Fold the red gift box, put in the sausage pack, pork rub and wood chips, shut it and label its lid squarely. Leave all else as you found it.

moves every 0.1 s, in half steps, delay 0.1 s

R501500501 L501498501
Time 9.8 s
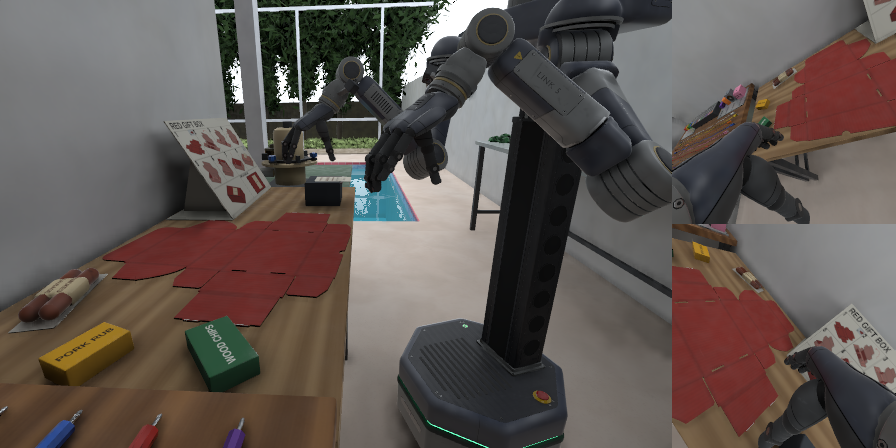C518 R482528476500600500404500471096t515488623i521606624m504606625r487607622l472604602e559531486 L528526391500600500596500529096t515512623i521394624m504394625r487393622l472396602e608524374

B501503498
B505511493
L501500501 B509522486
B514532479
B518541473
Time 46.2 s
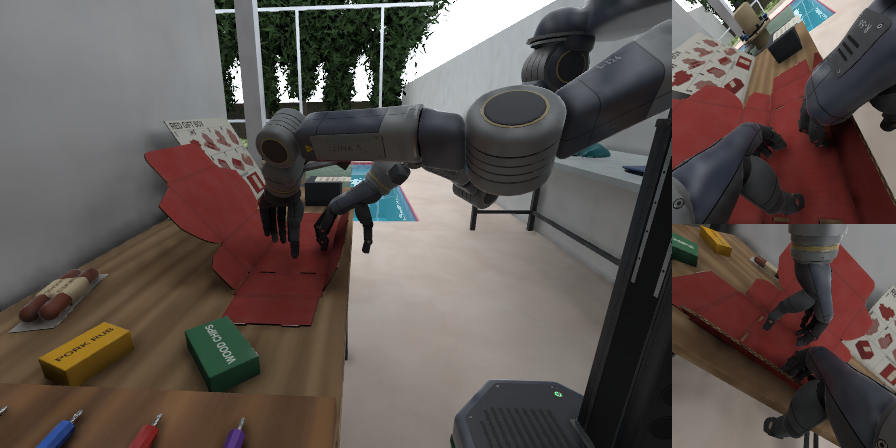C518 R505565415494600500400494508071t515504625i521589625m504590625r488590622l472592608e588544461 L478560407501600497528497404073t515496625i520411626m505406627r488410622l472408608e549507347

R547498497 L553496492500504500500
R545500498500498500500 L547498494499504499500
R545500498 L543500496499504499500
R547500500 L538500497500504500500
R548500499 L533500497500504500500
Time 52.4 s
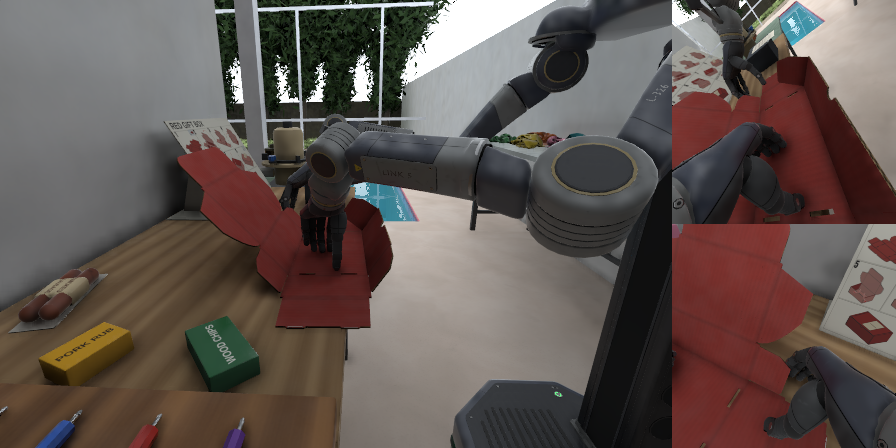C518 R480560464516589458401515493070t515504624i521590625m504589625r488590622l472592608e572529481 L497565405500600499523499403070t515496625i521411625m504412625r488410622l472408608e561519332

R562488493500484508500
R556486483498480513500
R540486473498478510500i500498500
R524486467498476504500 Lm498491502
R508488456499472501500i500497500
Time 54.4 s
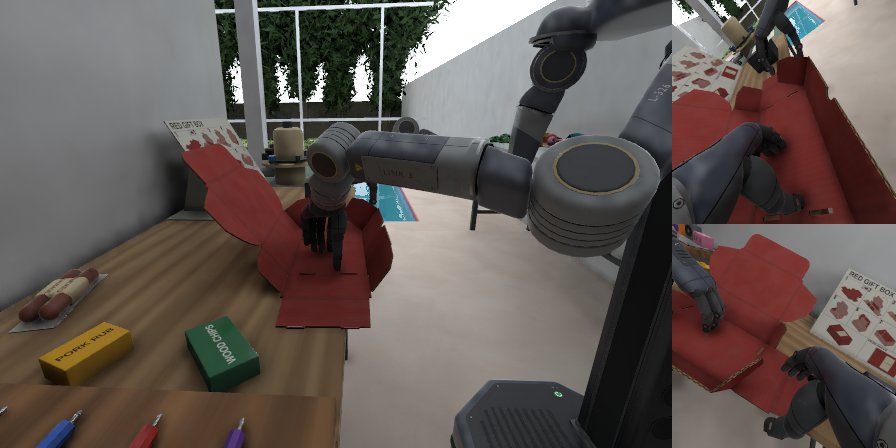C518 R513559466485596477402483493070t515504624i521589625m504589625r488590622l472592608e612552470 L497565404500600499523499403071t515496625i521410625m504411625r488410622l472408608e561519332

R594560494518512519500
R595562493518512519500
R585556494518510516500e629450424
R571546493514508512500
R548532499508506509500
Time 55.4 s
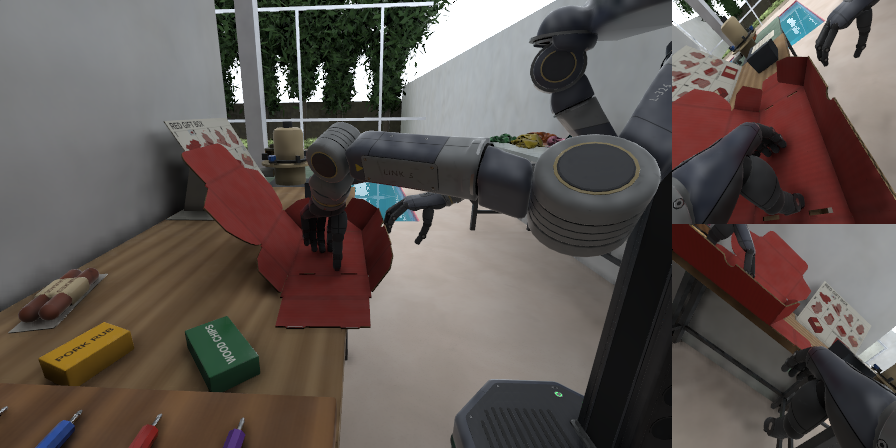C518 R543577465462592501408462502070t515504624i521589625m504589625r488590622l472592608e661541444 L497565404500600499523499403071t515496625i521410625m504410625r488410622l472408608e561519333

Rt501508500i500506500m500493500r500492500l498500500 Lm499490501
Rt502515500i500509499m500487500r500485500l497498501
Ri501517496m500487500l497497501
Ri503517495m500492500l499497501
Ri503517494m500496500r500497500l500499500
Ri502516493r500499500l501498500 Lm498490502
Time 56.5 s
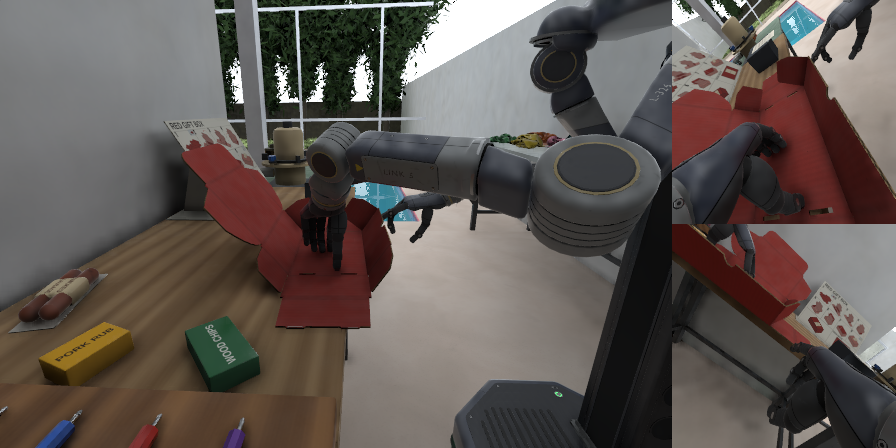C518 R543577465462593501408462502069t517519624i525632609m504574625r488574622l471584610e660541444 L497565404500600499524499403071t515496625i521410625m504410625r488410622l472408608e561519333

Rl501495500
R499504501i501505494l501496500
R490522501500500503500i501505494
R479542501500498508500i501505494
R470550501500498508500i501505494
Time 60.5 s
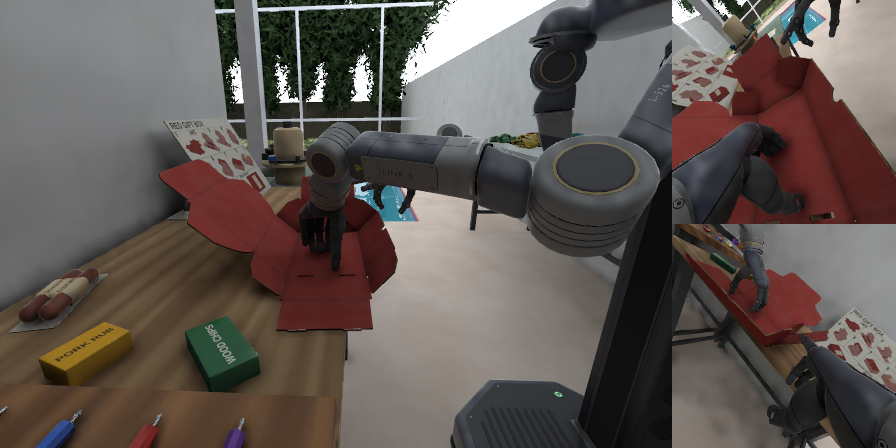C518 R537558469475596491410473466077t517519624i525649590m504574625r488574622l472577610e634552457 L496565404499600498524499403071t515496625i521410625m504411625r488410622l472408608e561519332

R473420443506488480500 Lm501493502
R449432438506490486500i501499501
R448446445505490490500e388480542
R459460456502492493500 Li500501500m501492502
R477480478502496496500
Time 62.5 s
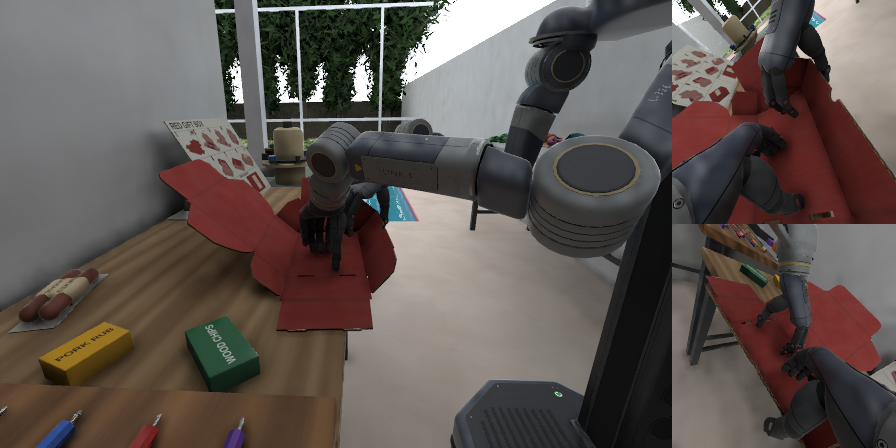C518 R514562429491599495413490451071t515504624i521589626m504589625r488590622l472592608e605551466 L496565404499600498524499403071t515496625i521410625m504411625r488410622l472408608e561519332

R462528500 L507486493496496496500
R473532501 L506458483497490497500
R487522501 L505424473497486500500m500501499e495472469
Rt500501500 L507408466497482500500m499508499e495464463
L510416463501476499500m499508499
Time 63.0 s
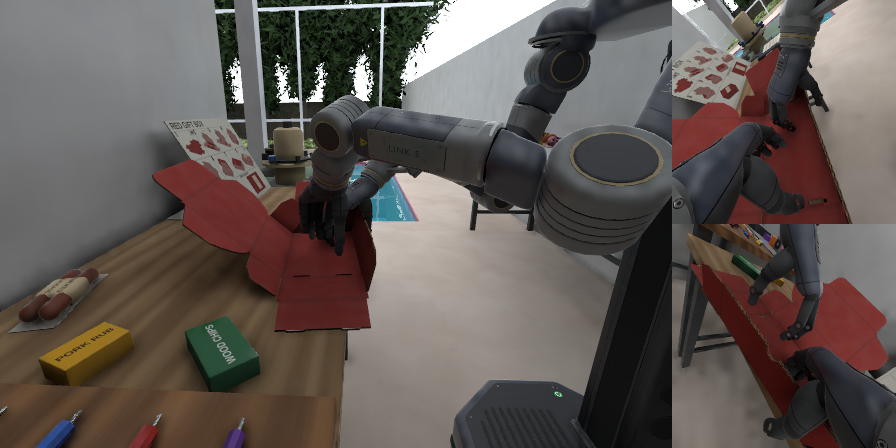C518 R506567429489599494414488451070t515504624i521589626m504588624r488590622l472592608e600549467 L498554400500600497532497405074t515496625i521410625m505404626r488410622l472408608e561517328

L512434464506472500500
Rm499502502 L516462468508468503500m500502499
L522486471511466503500
Rm499503502 L525496474513466505500
L525496474513468505500
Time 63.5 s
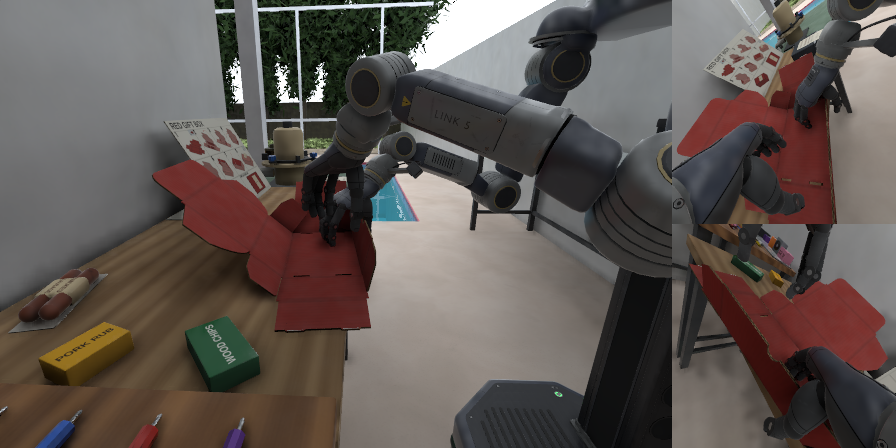C518 R506567429489599494414487451069t515504624i521589626m504588625r488590622l472592608e601549467 L502542390498600504558505419071t515496625i521410625m504410625r488410622l472408608e568518318

Rm499504502 L525496474511468503500e552530479
Rt500501501 L523498475511466503500e550530483
Rm499505502 L523498475511466503500
L525498474511468503500
Rm499506502 L525496474513468505500
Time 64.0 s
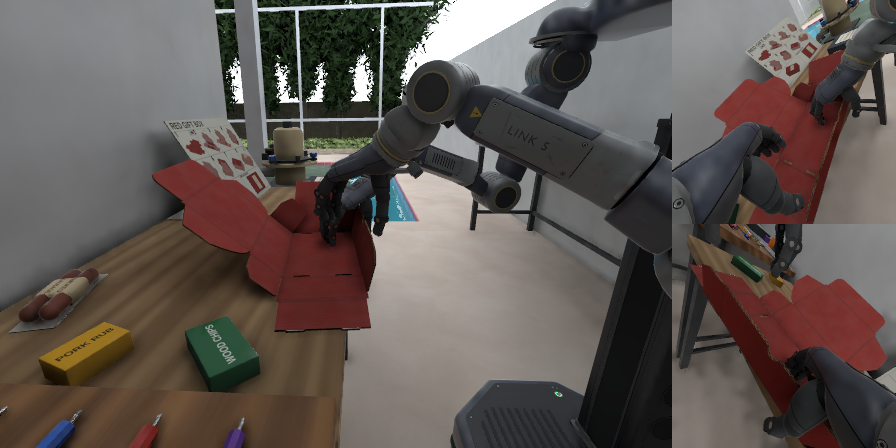C518 R506567429488599494414487451069t515504625i521589626m504588625r488590622l472592608e601550467 L508541384491599514580516442071t515496625i521410625m504410625r488410622l472408608e583527313

Rt500499500m500502501r500498500l500498501 L525496474513466505500
Rt500505500i500497500m500498500r500494500l500494501 L525498477511466503500
L525498477511468503500
Rr500496500 L522496479510474502500
Rt500504500i500497500m500496501r500497500l500498500 L516496485507480502500
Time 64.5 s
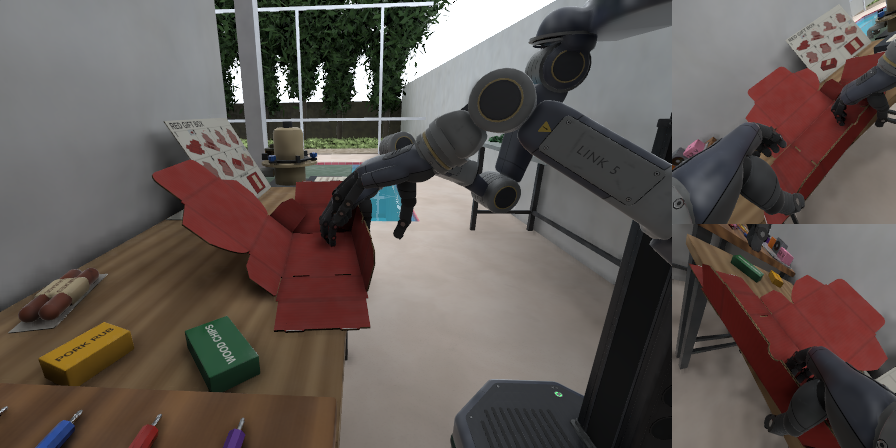C518 R505567429488599494414487451064t515508625i521588626m504587625r488585622l472586609e601550467 L515540377482596522593524472071t515496625i521410625m504410625r488410622l472408608e599539318

Ri500496500r500497500l500498500 L509498492504488502500
Rt500503500r500497500l500498500
Ri500496500m500495500r500497500l500497500
Rt500500499i500497500
Rt500499500i500498500
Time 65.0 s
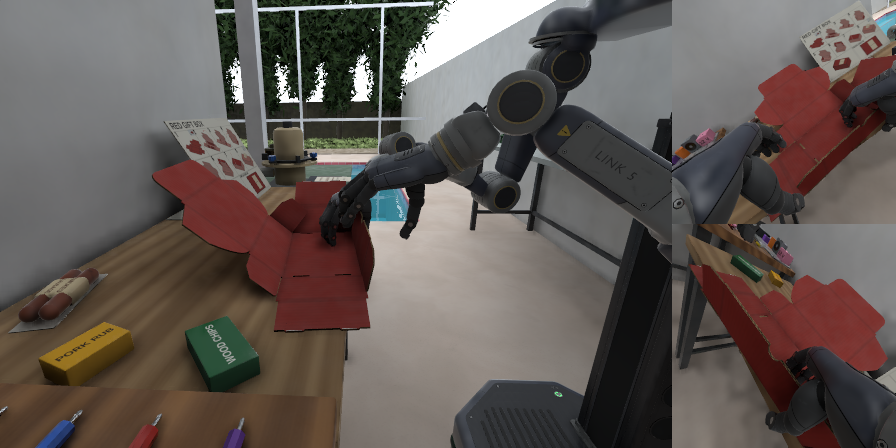C518 R505567429488599494414487451060t515511625i521586625m504587625r488580622l472582610e601550467 L516539375479595523595526480071t515496625i521410625m504410625r488410622l472408608e604542321

Rt500498500
Rt500498500i500499500m500496501 L500500503
Rt500498500 L500502503
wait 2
Rt500499500
Rm500497501
Le500502506
Le502514528
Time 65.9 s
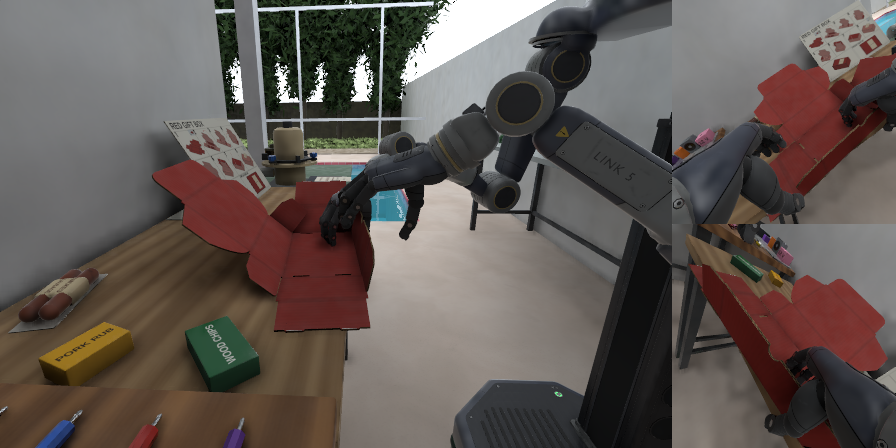C518 R505567429488599494414487451063t515508625i521586625m504586625r488580622l472581610e601550467 L516540375479595523595525480071t515496625i521410625m504410625r488410622l472408608e604542321

Le503524550
Le504524554
Le503520550
Le500516547
Le499512534
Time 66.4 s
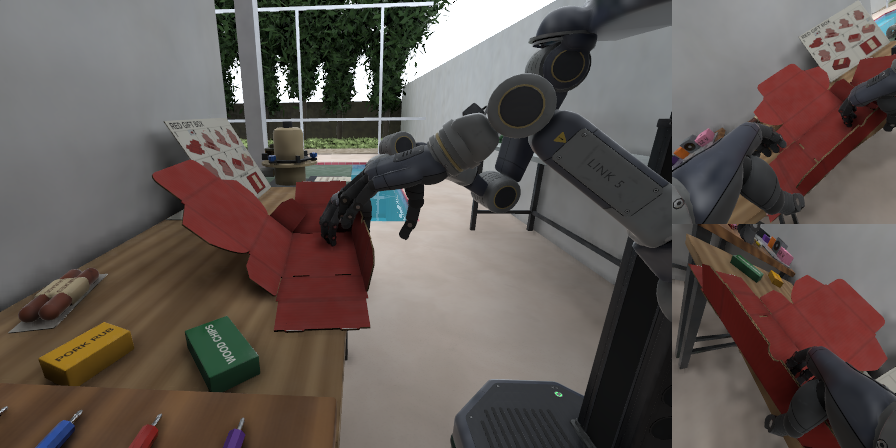C518 R505567429488599494414487451064t515507625i521585625m505587625r488580622l472581610e601549467 L516540375479595523595525480071t515496625i521410625m504410625r488410622l472408608e605548332

hold
hold
hold
L499520499503490503500t500492500i500509500m500508500r500508500l500508501
L499544496504480504500t500489500i500513500m500512500r500512500l500512501
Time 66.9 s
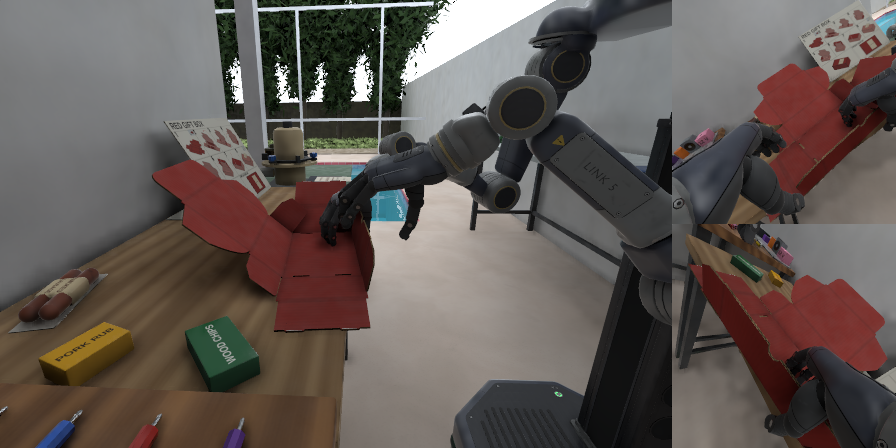C518 R505567429488599494414487451064t515507625i521585625m505587625r488580622l472581610e601550467 L516540375479595523595525480071t515496625i521410625m504410625r488410622l472408608e605549337

L500560494507472507500t500489500i500512500m500512500r500512500l500512500
L497568494508468509500t500490500i500505500m500510500r500506500l500509500
L492570494510468507500t500493500i500505500m500505500r500505500l500504500
L482562495511474506500t500497500i500504500m500503500r500504500l500502500
L462534500513490502500t500501500i500501500
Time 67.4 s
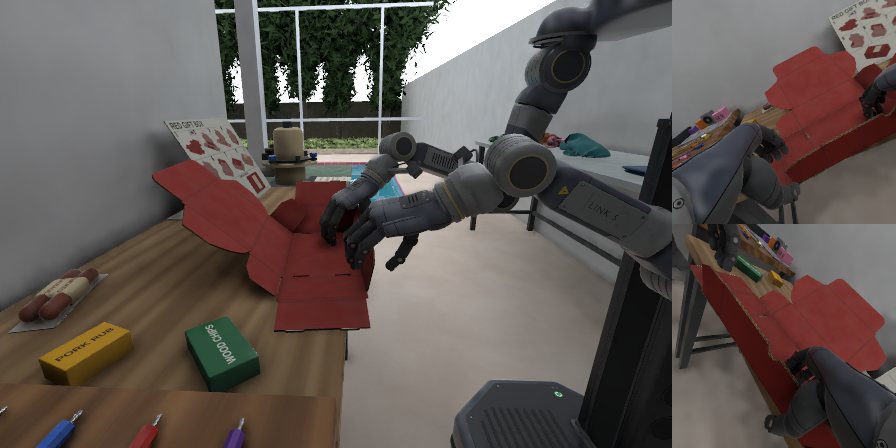C518 R505567429488599494414487451064t515507625i521585625m505587625r488580622l472581610e601550467 L514555374468592523595531506041t515481625i521424625m504426625r488424622l473424609e624553358

L443508504513506499500t500492498i500504499m500503499
L437494510510516496500t500498500i500501500m500501500
L443492518506520492500t500493499i500503500m500501500r500505500l500505500
L455492528502522490500t500501501i500499501m500499501r500501500l500501500e415470418
L466494534500522489500i500499500r500499500l500499500
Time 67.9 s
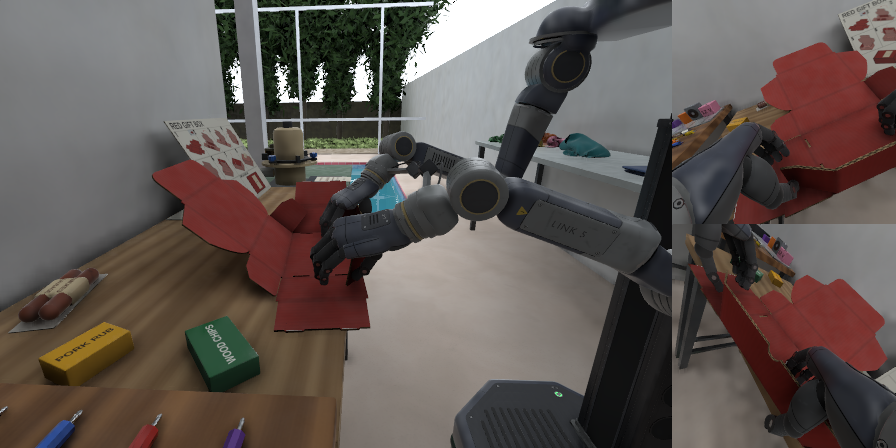C518 R505567429488599494414487451063t515507625i521585625m505587625r488580622l472581610e601550467 L500559376472590533596528504035t515479624i521428625m504428625r488428622l472426609e609551342

L474496536499522487500
L481498538497522489500
L489500538493522490500
L495500538490522490500t501500499
L498500538490522490500
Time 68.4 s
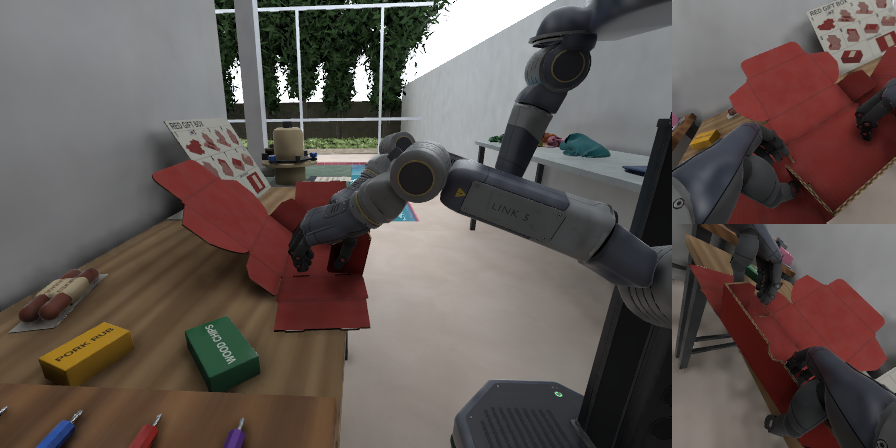C518 R505567429488599494414487451063t515507625i521585625m505586625r488580622l472581610e601549467 L494559386490593535597517483037t514479625i521427625m504427626r488427622l472425609e591542330

L500502538490520490500t502500499
L505502537488518490500t502500500
L509502538488518490500
L513504537485518490500
L517506536483516488500
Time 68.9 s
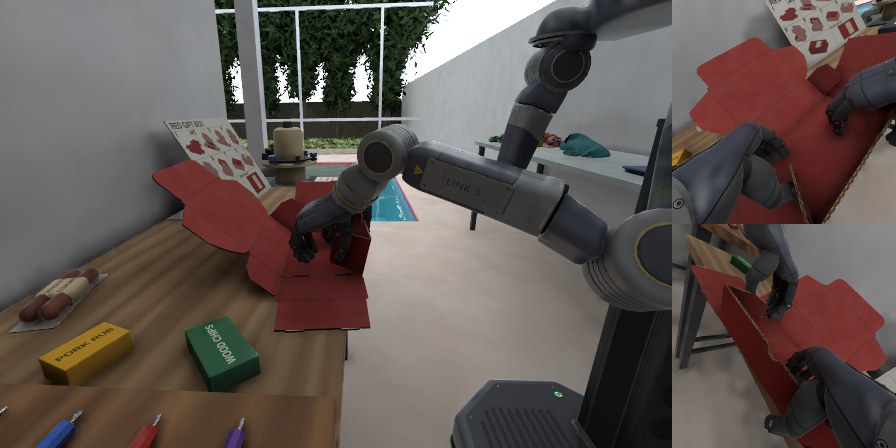C518 R505567429488599494414487451063t515507625i521585625m505587625r488580622l472581610e601549467 L495560395506597525593504464036t514479624i521427625m504427626r488427622l472425609e578535330

L523508533485514490500
L525508526487510493500t502500501
L506500503499500501500
L485494478511488506500
L474490461520482509500t501501500e529516481
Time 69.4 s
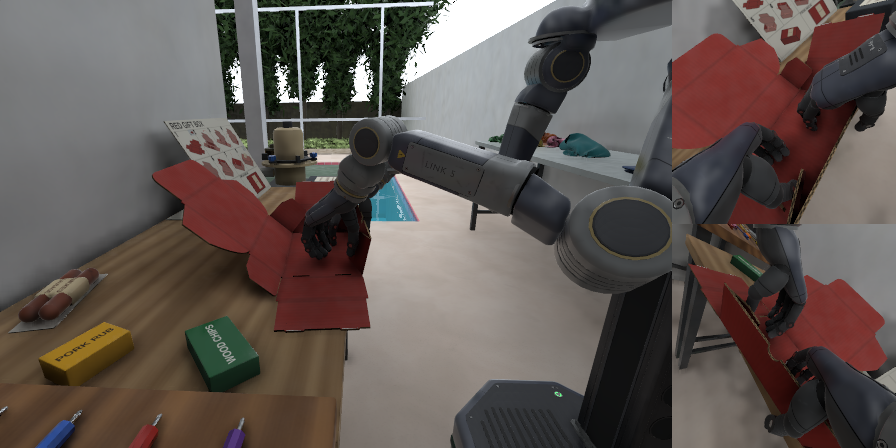C518 R505567429488599494414487451063t515507625i521585625m505587625r488580622l472581610e601549467 L500561401514598514589494455036t515478625i521427625m504427626r488427622l472425609e572532333

L473490454522480512500
L480494444518474510500
L492494436514470506500t499500500
L492490428513470505500
L485484420513472502500
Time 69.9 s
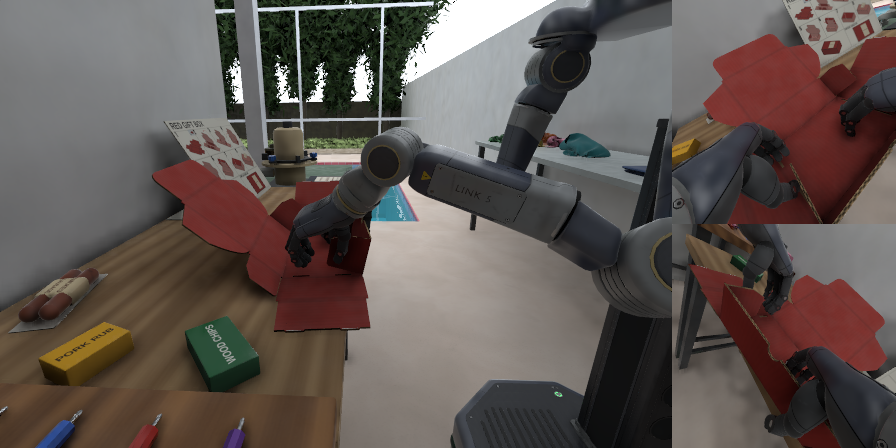C518 R505567429488599494414487451063t515507625i521585625m505587625r488580622l472581610e601550467 L494559388501595532597507475037t516479625i521427625m504427626r488427622l472425609e583538329

L473474416514476500500e510494479
L460468417511480497500
L438472429507484490500
L421482451505488482500
L416504478502494476500
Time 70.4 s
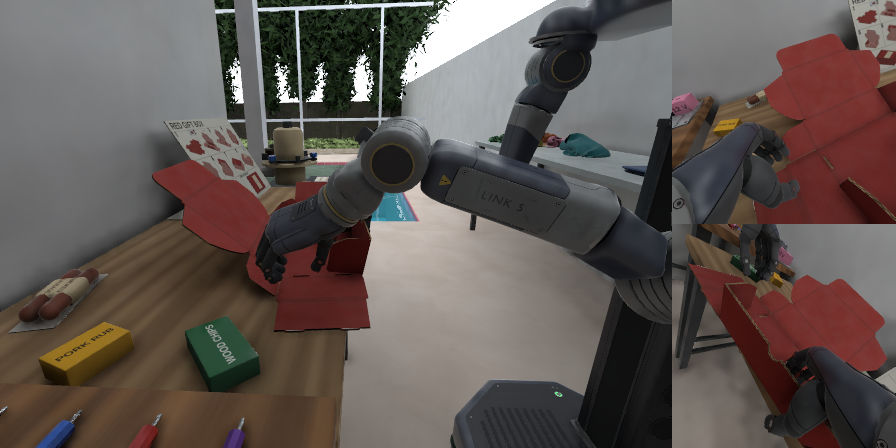C518 R505567429488599494414487451063t515507625i521585625m504587625r488580622l472581610e601550467 L483552367495591541600507497037t515479625i521427625m504427626r488427622l472425609e582535324

L425524499501498475500
Ri500501500 L457520504499498484500
L487506504
hold
hold
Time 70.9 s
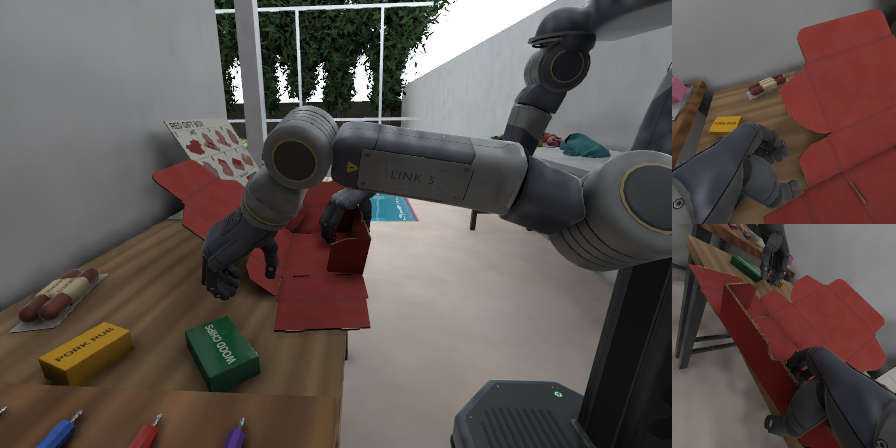C518 R505567429488599494414487451063t515507625i521585625m505586625r488580622l472581610e601550467 L469555364509590543599490501036t515479625i521427625m504427626r488427622l472425609e566522326

L499524520500504494500
L502544537500506489500
L523532536500508492500
L548508521500510497500
L562492510500512503500e540530476
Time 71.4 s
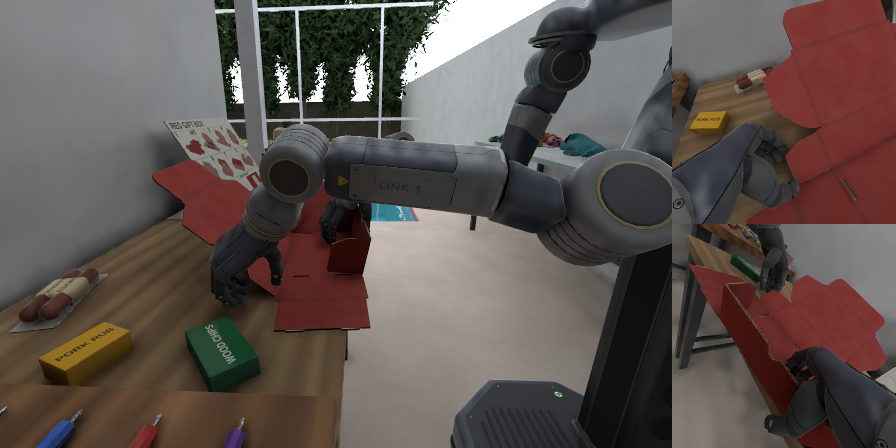C518 R505567429488599494414487451064t515507625i521585625m505586625r488580622l472581610e601550467 L471561370515589542599485497036t515479625i521427625m504427626r488427622l472425609e565523329

L565486507500516508500
L556480516500518511500
L543478528503522511500i500502500
L527480538501524507500
L511484544500526503500i500503500
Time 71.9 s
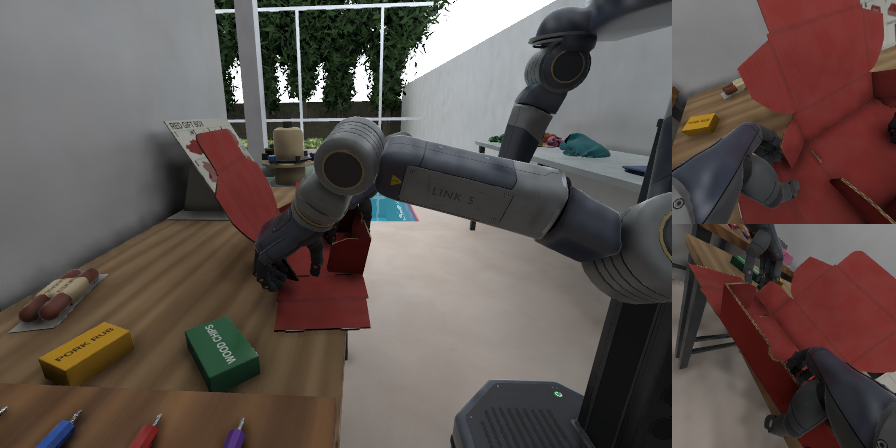C518 R505567429488599494414487451064t515507625i521586625m505587625r488580622l472581610e601550467 L486557373514590540598493482037t515479625i521426625m504427626r488427622l472425609e575531325

L501488554500526500500
L493496559501524499500i501501500
L484504559500520500500
L480510546500514500500
L496502504500502500500
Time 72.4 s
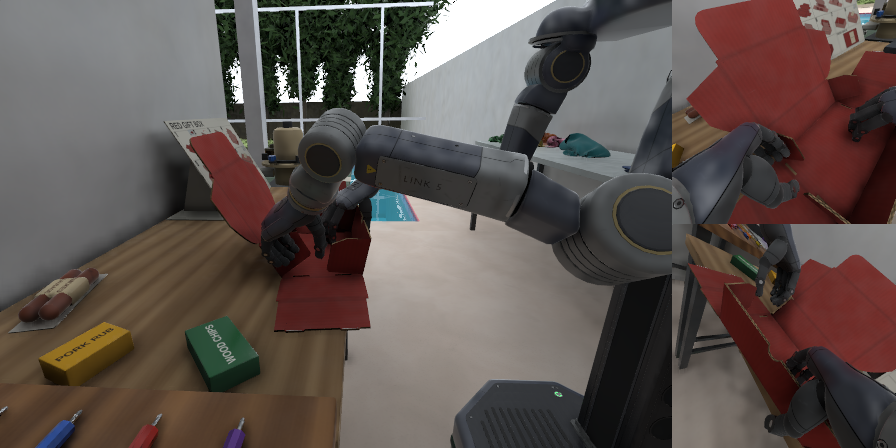C518 R505567429488599494414487451064t515507625i521586625m505586625r488580622l472581610e601550467 L486556387522591536591493460036t515479625i521429625m504427626r488427622l472425609e568527330

L514490459500488500500i500499500m500499500e525508474
L511490427500478503500e536514463
L498492416500476503500e531510468
L491472421493492507500
L491448432485512514500
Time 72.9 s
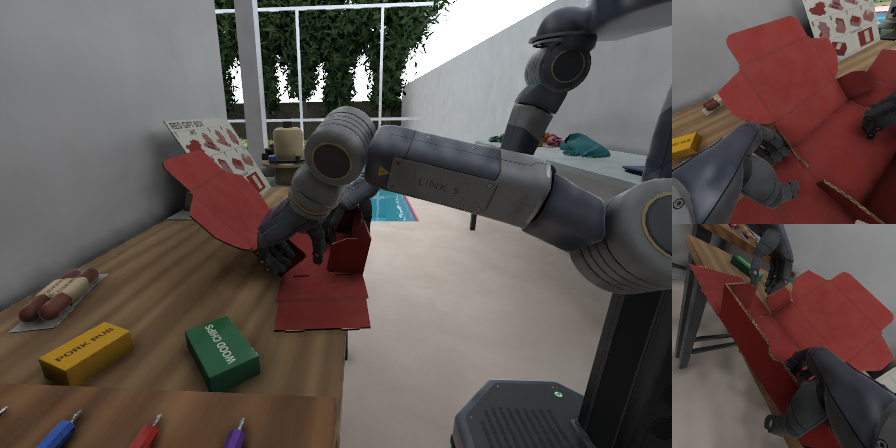C518 R505567429488599494414487451064t515507625i521586625m504587625r488580622l472581610e601550467 L485555376517591538595495470036t515479625i521428625m504427625r488427622l472425609e572528325

L493446455485524519500
L496462476488528519500
L499478496492530518500
L500490511494530517500
L502494520494530517500
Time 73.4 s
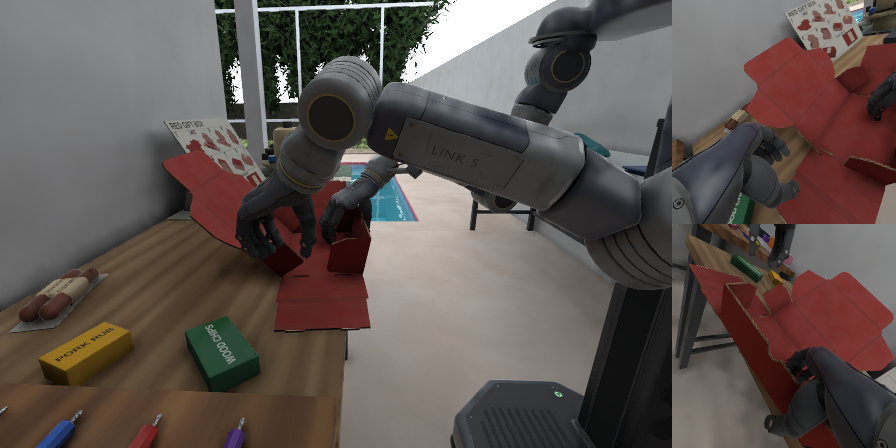C518 R505567429488599494414487451064t515507625i521586625m505587625r488580622l472581610e601550467 L483544365508596526588506452036t515479625i521428625m504427625r488427622l472425609e571523320

L502494520495530518500
L504494518497530517500
L504496518497530517500
L502494517495530518500
L502494517495530518500e493492501
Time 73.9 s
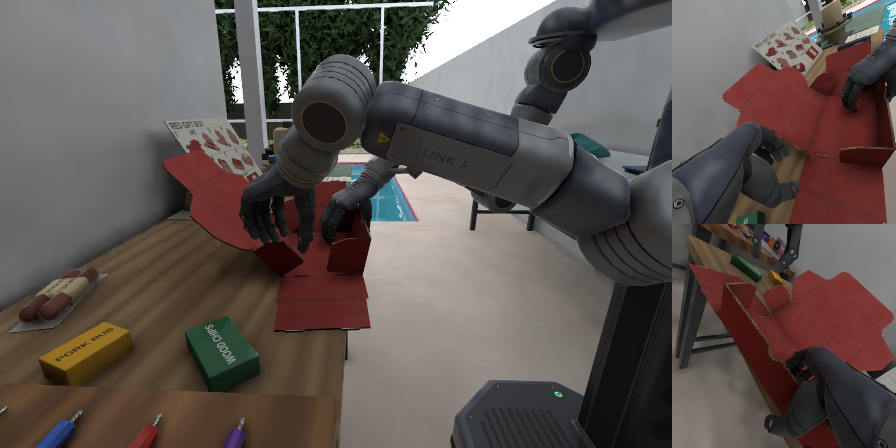C518 R505567429488599494414487451064t515507625i521586625m505587625r488580622l472581610e601550467 L483543369498598521568516429036t515479625i521428625m504427625r488427622l472425609e570523321

L502494517495530518500e492492500
L502494517495530518500e491494503
L502494517497530517500
L502494517497530517500
L502496517495530518500
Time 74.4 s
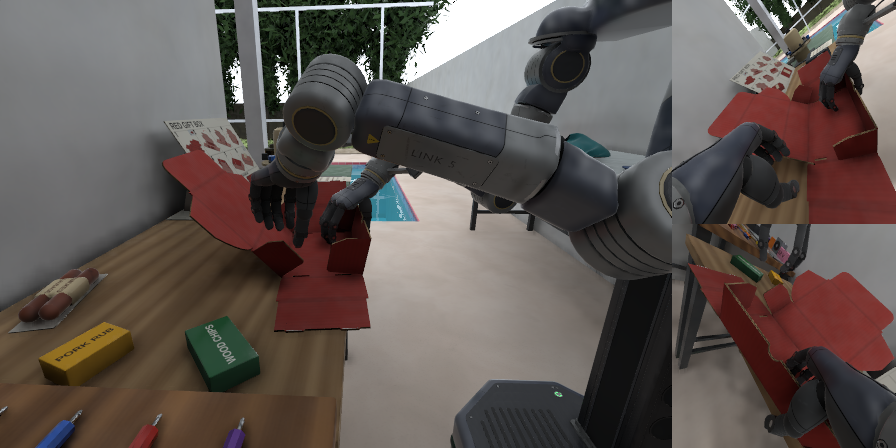C518 R505567429488599494414487451064t515507625i521586625m505587625r488580622l472581610e601550467 L483541374487597519542523412036t515479625i521428625m504427625r488427622l472425609e568521322

L502496517495530518500
L502496514497526514500
L503496511497520511500
L503496506498510507500
hold
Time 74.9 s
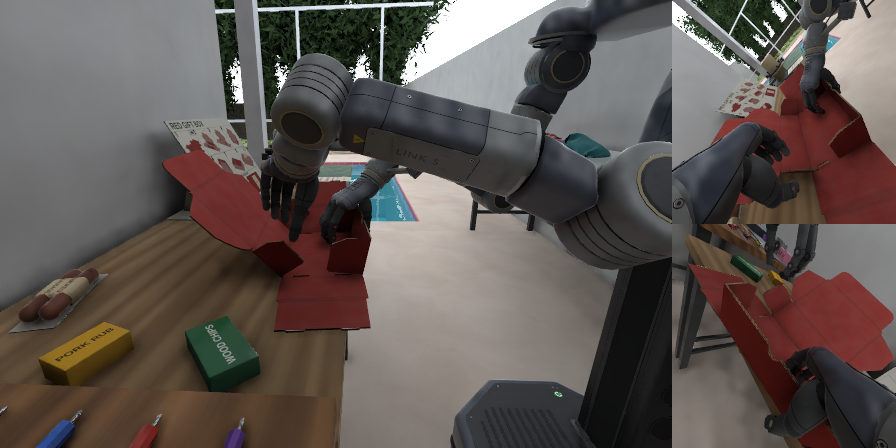C518 R505567429488599494414487451064t515507625i521586625m505586625r488580622l472581610e601550467 L483540377478595520515523404036t515479625i521428625m504427625r488427622l472425609e565520324

hold
hold
L498520507503508503500
L497538511507514504500
L494548514508516506500
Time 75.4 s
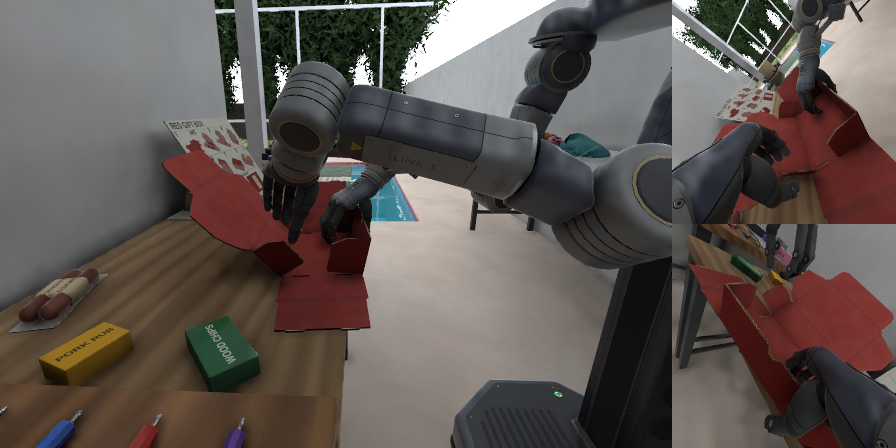C518 R505567429488599494414487451064t515507625i521586625m505587625r488580622l472581610e601550467 L483543379476595523509525404036t515479625i521428625m504427625r488427622l472425609e565520324

L494550517508514506500
L492548518504508504500
L492540518
L495522510
L498506504500500500500
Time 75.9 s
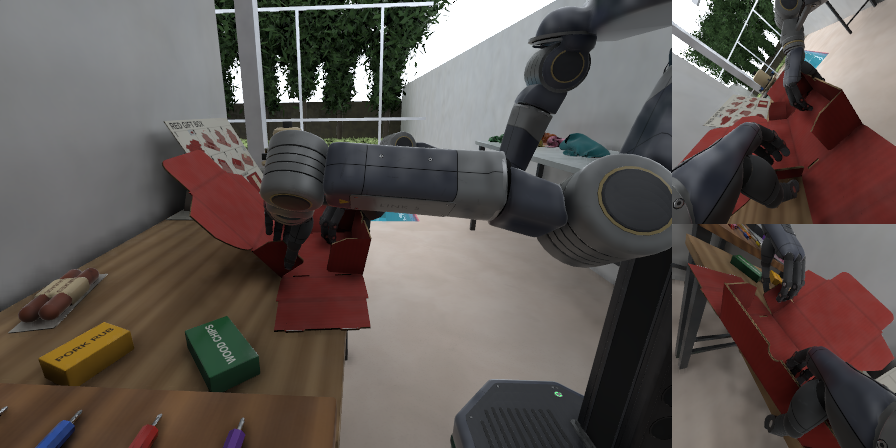C518 R505567429488599494414487451064t515507625i521586625m505587625r488580622l472581610e601550467 L481555383475592529500530405036t515479625i521428625m504427625r488427622l472425609e564523330

hold
hold
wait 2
L501500504t500494500i500505500m500505500r500506500l500505500
L501500507
L501500510t500494500i500505500m500505500r500506500l500505500
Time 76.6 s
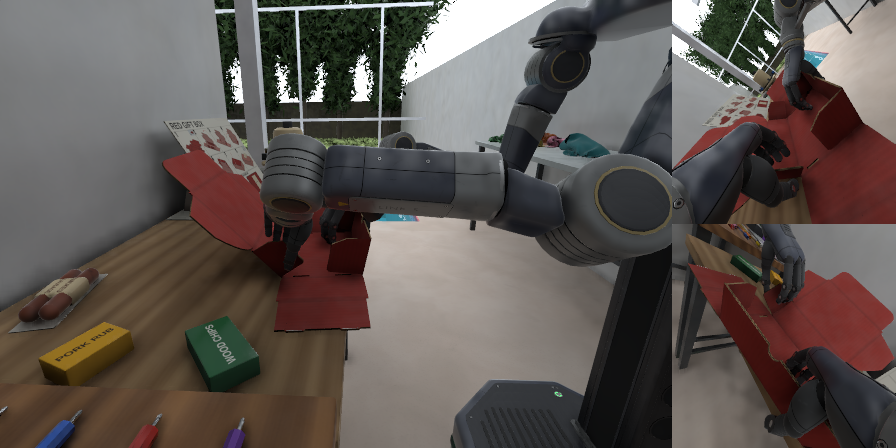C518 R505567429488599494414487451064t515507625i521586625m505587625r488580622l472581610e601550467 L480555383475592529500530405031t515476625i521430625m504430626r488430622l472428609e564523331

L501500510t500495500i500505500m500506500r500506500l500505500
L501500510t500495500i500505500m500505500r500506500l500505500
L501498510t500495500i500505500m500506500r500506500l500505500
L501498510t500495500i500505500m500506500r500506500l500505500e496492498
L500500508t500494500i500505500m500506500r500506500l500506500
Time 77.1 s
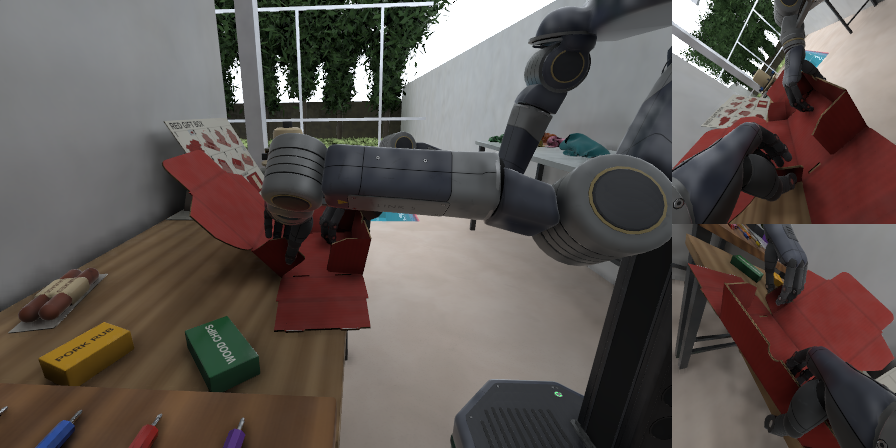C518 R505567429488599494414487451064t515507625i521586625m505587625r488580622l472581610e601550467 L480555386475592529500530405015t515468625i521438625m504439626r488439622l472435609e564523331

Lt500494500i500505500m500506500r500506500l500506500
Lt499494500i500505500m500506500r500506500l500506500
L501498501t499499500i500506500m500506500r500503499l500506500
Li499506500r500501499l501501500
Lt500490497i499502499m500501499r500503499l501502499
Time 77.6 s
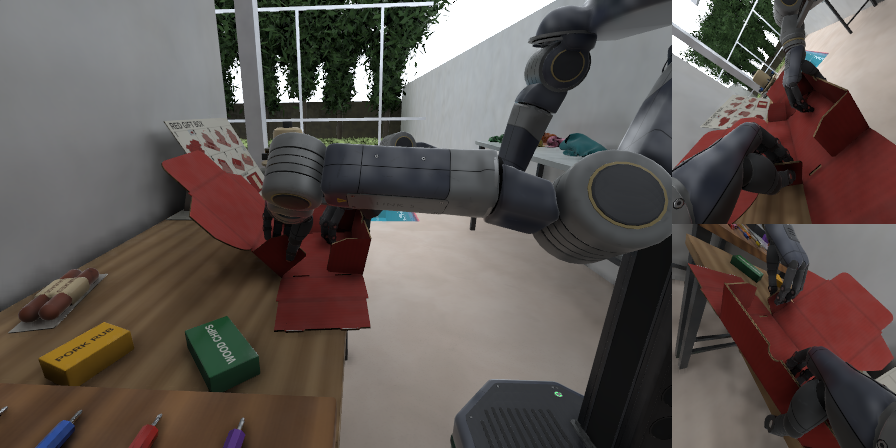C518 R505567429488599494414487451064t515507625i521586625m505587625r488580622l472581610e601549467 L480555386475592529500530405003t515465626i522446626m504448626r487446622l471444610e563522331

Lt502481494i499505497m500502498l501502499
Lt503474490i499508495m500505496r501504498
Lt503475490m501507496r501506497
Li500509496l502503499
Lr501505498
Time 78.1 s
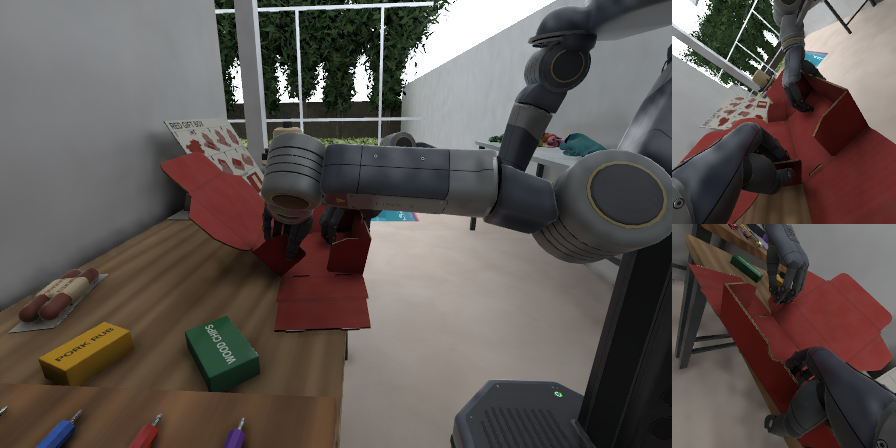C518 R505567429488599494414487451064t515507625i521586625m505586625r488580622l472581610e601549467 L480555386475593529500530405000t515461625i520449624m504447625r487445622l471443610e563522331

hold
hold
L503496500
hold
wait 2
L506500500501500507500
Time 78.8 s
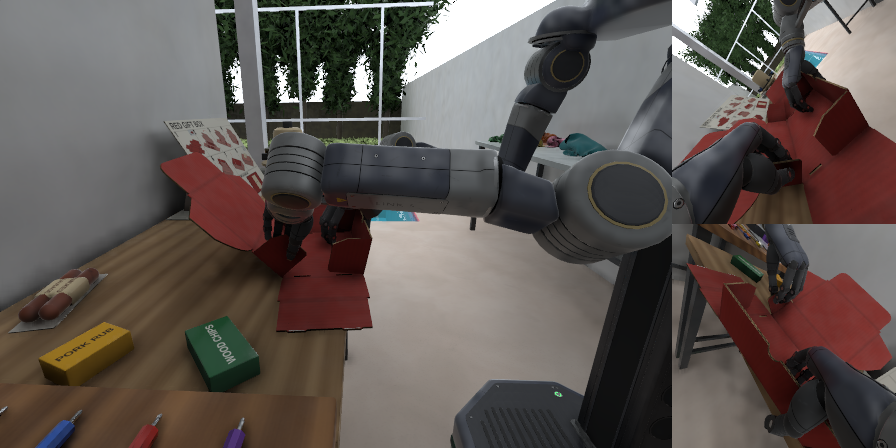C518 R505567429488599494414487451064t515507625i521586625m505586625r488580622l472581610e601549467 L480555386476593529500530404000t515461625i521449624m505447625r488445622l471443609e563522331

L513502502500500514500
L516504502500498517500
L516506502500498517500
L516508502500500517500
L516510502500500517500
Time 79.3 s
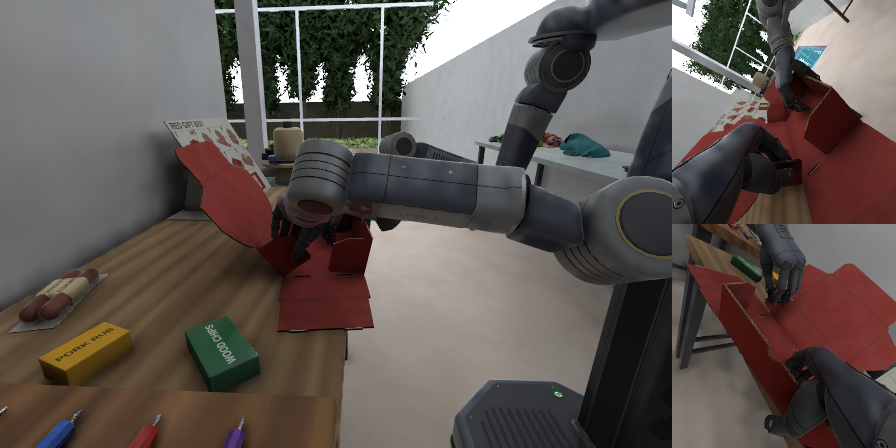C518 R505567429488599494414487451064t515507625i521586625m505586625r488580622l472581610e601549467 L483556387463589528496529404000t515461625i521449624m505447625r488446622l471443609e569528330

L517510500500500517500
L516512502501498516500
L514514500501498516500
L514514500500500514500
L513516502500500514500
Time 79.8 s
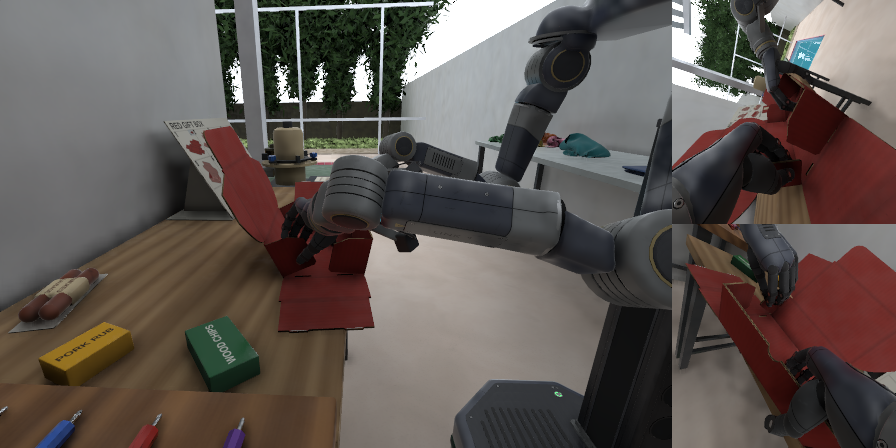C518 R505567429488599494414487451064t515507625i521586625m505586625r488580622l472581610e601549467 L486558387448581527491527404000t515461625i521449624m505447625r488446622l471443609e578535330

L513516502501500513500
L511518500500500511500
L511520500500500511500
L510522502500498508500r501506497
L506524500500498506500
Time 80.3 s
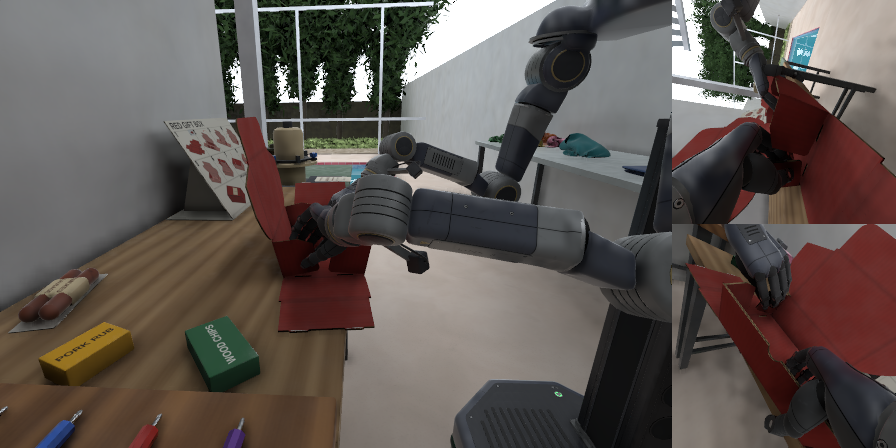C518 R505567429488599494414487451064t515507625i521586625m505586625r488580622l472581610e601549467 L488560387437573527487524404000t514461625i521449624m505447625r488446622l472442609e586540331

R504514502 L504528499
L501534499501500499500
L497528497t506477490r500505498
L496524498500498497500t505475490m500506497r500503499l500503499
Rt500498500i500503500m499502500r500510500l500509499 L496524498
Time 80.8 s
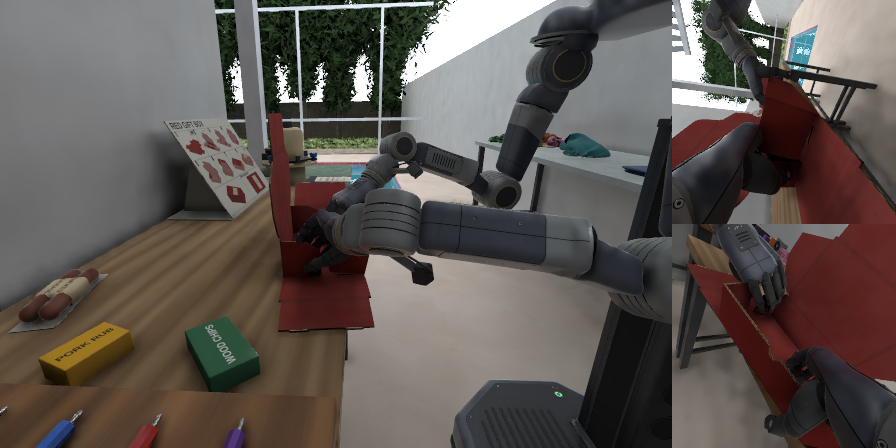C518 R506567429488599494414487451064t515507625i521586625m505587625r488580622l472581610e601549467 L489562387435571527486524404000t513461624i521448624m505447625r487445622l473442610e589542333

Rt500499500i500499500m499496500r500502500l500508500
Rt500498500i500503500m499502501r500508500l500503500
Rl500503499
Rm500502501 L496522498t504481493i499507497m500506498r501503499l500503499
Rt500499500l501502500 L499516499500496500500t504484494i499506498m500505498
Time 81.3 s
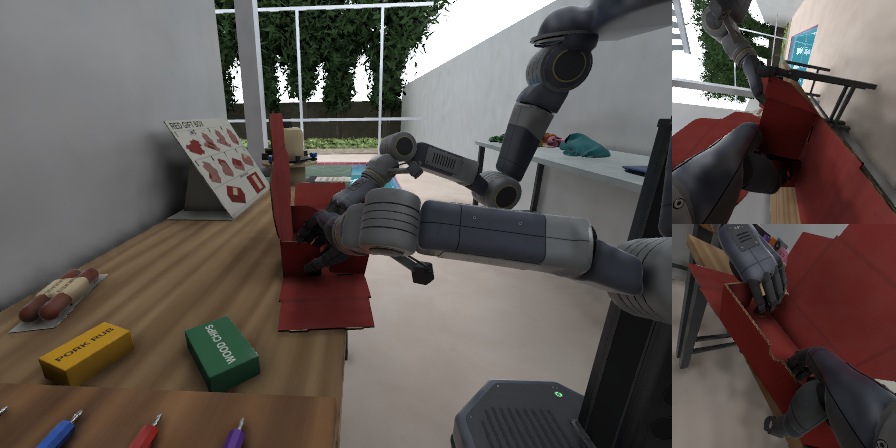C518 R506567429488599494414487451068t515505625i521589625m504588625r488589622l472590609e601549467 L489562387435571527487524404000t513460624i522448625m504446625r487444622l472441610e589542333

Rm500502501 L500514497t504486495i499505498
Rl501500500 Lt504488496i499504498m500505498l500503499
Rm499503502l500501500 Lt503489496m500504498r500503499
Rm499504502 Lt503490497i500503499l500502500
L500516500
L500520500t503490497
Rm499505502 L500522500t503491497i500503499l500503499
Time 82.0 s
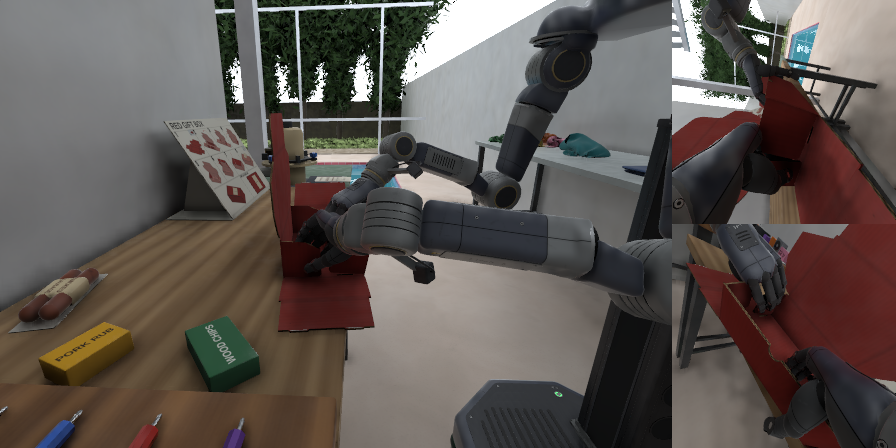C518 R506567429488599494414487451069t515505625i521589625m504588625r488590622l473591608e601549467 L489562387435571526488524404000t512460624i521447625m504446626r487444622l473440610e589543333

Li500502499
Rm499505502
Rm498506502 L499522501l500502499
hold
L500516500t504487496i499504498
